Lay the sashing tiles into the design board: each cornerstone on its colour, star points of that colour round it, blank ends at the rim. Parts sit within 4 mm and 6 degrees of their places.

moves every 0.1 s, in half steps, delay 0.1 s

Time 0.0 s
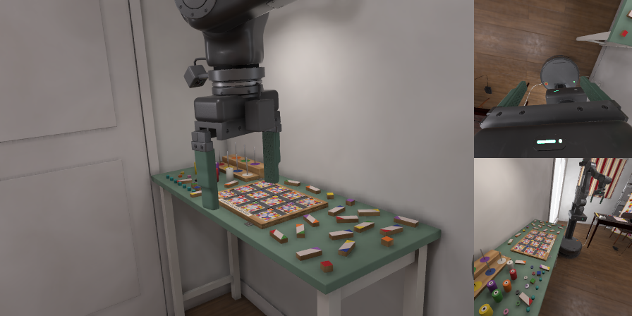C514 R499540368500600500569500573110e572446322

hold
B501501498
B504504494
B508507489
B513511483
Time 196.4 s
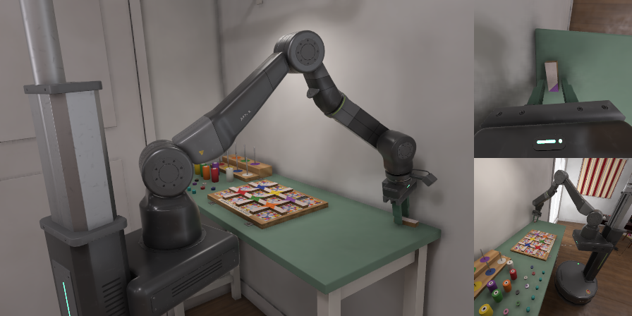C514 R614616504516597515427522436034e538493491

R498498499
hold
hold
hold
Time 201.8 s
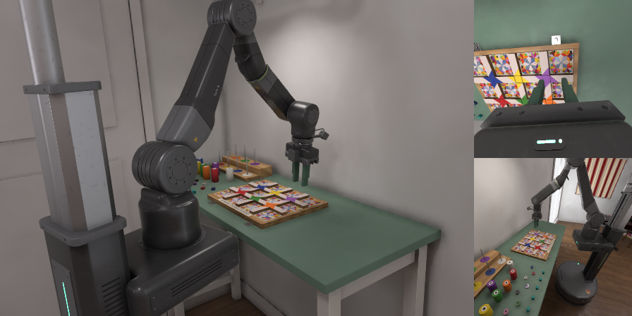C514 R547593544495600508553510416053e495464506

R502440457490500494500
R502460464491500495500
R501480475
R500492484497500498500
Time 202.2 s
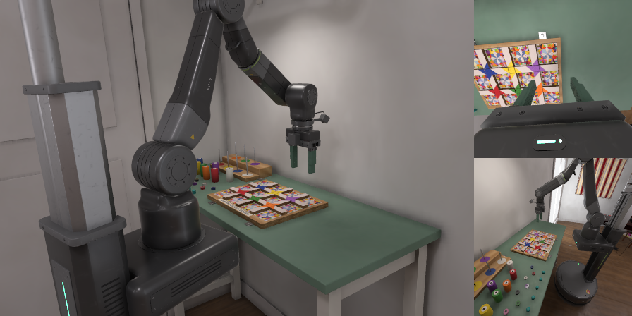C514 R548582535499600501553502415070e490459500

hold
hold
hold
hold
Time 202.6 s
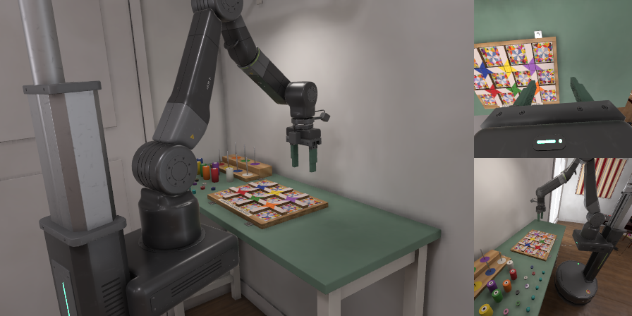C514 R548582534500600500553500415070e490459500

hold
R498500496
hold
hold
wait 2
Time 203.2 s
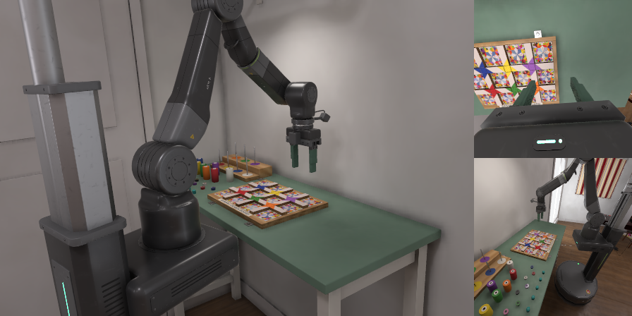C514 R548582534500600500553500415070e490459500

hold
hold
hold
hold
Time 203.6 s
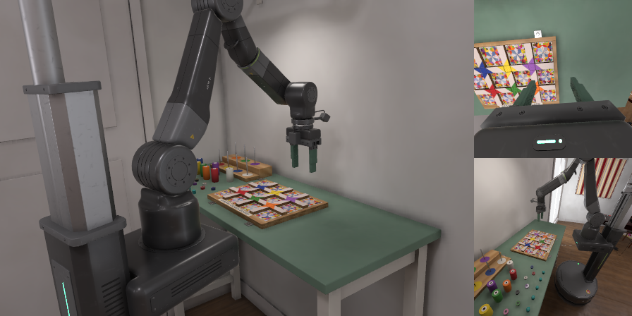C514 R548582534500600500553500415070e490459500

hold
hold
hold
hold
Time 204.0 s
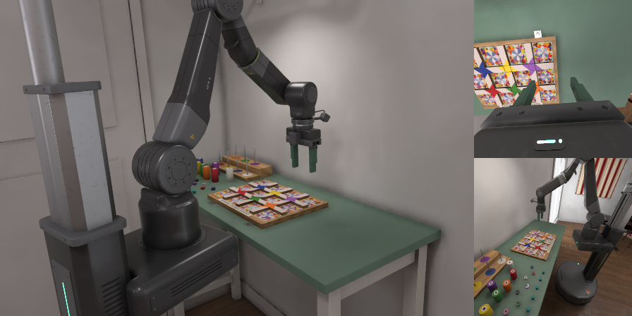C514 R548582534500600500553500415070e490459500

done
